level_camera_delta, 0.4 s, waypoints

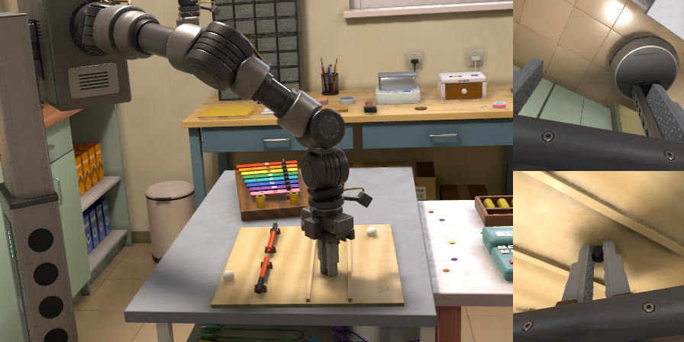R 107 591 1355, 0 100 0, 56 0 -83, 12. L -217 258 2341, 0 100 0, 13 0 -99, 110. Base. Camera 1413, -2 27 96, 100 7 0

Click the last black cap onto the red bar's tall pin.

R499480505500500500488 L500500500 B500500500
